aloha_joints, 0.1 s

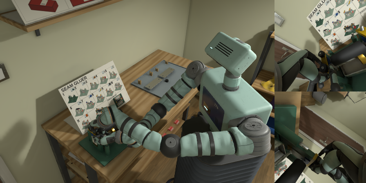R joints 50 5 -36 79 -14 -98 19, 628 -109 150, 43 -87 -25, 90 44 1, 21, tips 13 16 105, 12 63 106, 5 36 62. L joints 87 7 -53 45 75 -71 37, 630 -112 156, 0 0 -100, -81 59 0, 21, tips 13 -16 104, 13 -63 105, 6 -37 62. Torso joints 255. Base. Camera 608 659 992, -18 -77 -61, -97 23 0
[1.525, 0.119, -0.925, 0.792, 1.316, -1.240, 0.642, 0.26, 0.013, -0.016, 0.104, 0.013, -0.063, 0.105, 0.006, -0.037, 0.062, 0.879, 0.088, -0.630, 1.376, -0.246, -1.707, 0.336, 0.26, 0.013, 0.016, 0.105, 0.012, 0.063, 0.106, 0.005, 0.036, 0.062, 0.255, 0.000, 0.000, 0.000]

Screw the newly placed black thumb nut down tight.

[1.534, 0.110, -0.961, 0.816, 1.234, -1.293, 0.894, 0.27, 0.013, -0.016, 0.104, 0.013, -0.062, 0.105, 0.006, -0.037, 0.062, 0.830, 0.201, -0.677, 1.525, -0.174, -1.577, 0.234, 0.26, 0.013, 0.016, 0.105, 0.012, 0.063, 0.106, 0.005, 0.037, 0.062, 0.255, 0.000, 0.000, 0.000]
